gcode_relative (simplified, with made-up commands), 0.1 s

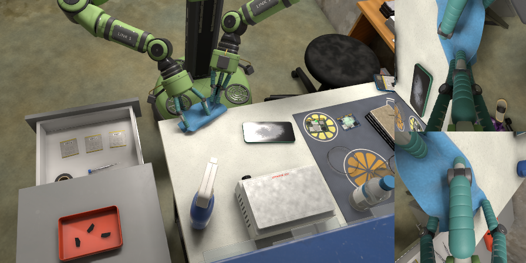R 521 -209 265, 74 29 -61, 57 22 79, 76. L 477 -133 287, 61 -36 -70, -74 -57 -35, 6. Camera 1010 -369 1051, -48 17 -86, 25 97 5

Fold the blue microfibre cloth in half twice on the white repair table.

T1 G91 G1 X-3.7 Y-1.4 Z3.5 A-0.4 B0.8 C0.0 S70.3
T2 G91 G1 X0.0 Y0.0 Z0.0 A0.0 B0.0 C0.0 S0.0
